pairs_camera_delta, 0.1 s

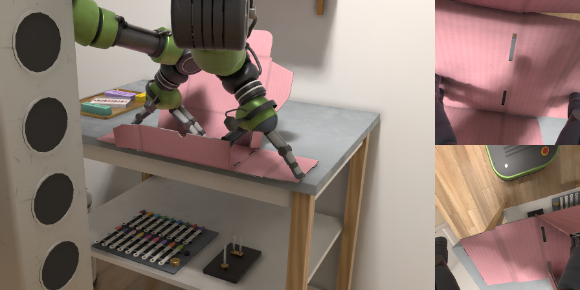R 80 51 1049, 2 95 31, -76 -18 62, 126, tips 0 -102 128, 12 101 129, -12 103 129. L -125 -10 1247, 2 92 40, -91 -15 39, 126, tips 0 103 127, 12 -102 128, -12 -102 128. Base. Camera 1170, 2 -94 -34

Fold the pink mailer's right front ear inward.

R: position x=+9 y=-1 z=+3 rotation rx=-0.1 ry=-0.1 rz=+0.0 thumb thumb_x=+0 thumb_y=-1 thumb_z=-1 index index_x=+0 index_y=+3 index_z=-2 middle middle_x=+0 middle_y=+1 middle_z=-1 | L: position x=-4 y=+10 z=+1 rotation rx=+0.3 ry=+0.2 rz=+1.5 thumb thumb_x=+0 thumb_y=-4 thumb_z=+3 index index_x=+0 index_y=+9 index_z=+7 middle middle_x=+0 middle_y=-1 middle_z=-1 | base forward=+0 left=+0 turn_left=+0.0
